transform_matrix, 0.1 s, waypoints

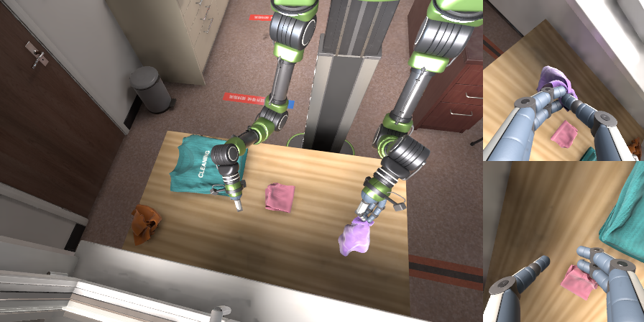R 581 -355 982, 17 0 -98, -85 -51 -15, 40, tips 0 -29 146, 12 28 147, -12 28 147. L 599 86 1141, 42 0 -91, 59 -76 27, 0, tips 0 5 145, 12 -6 147, -12 -7 147. Base. Camera 881 -146 2022, -41 -20 -89, -21 97 -11
right matrix: 0.498 -0.850 0.174 0.581 -0.863 -0.505 0.001 -0.355 0.087 -0.151 -0.985 0.982; gripper: 0.040; thumb: 0.000 -0.029 0.146; index: 0.012 0.028 0.147; middle: -0.012 0.028 0.147
left matrix: 0.692 0.587 0.420 0.599 0.646 -0.764 0.003 0.086 0.323 0.269 -0.908 1.141; gripper: 0.000; thumb: 0.000 0.005 0.145; index: 0.012 -0.006 0.147; middle: -0.012 -0.007 0.147
base: 0.000 0.000 0.000

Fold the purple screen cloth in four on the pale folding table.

right matrix: 0.500 -0.848 0.176 0.582 -0.861 -0.508 0.001 -0.356 0.088 -0.152 -0.984 0.981; thumb: 0.000 -0.030 0.146; index: 0.012 0.029 0.147; middle: -0.012 0.029 0.147
left matrix: 0.696 0.583 0.419 0.600 0.642 -0.767 0.003 0.086 0.323 0.267 -0.908 1.141; thumb: 0.000 -0.012 0.135; index: 0.012 0.010 0.140; middle: -0.012 0.007 0.141
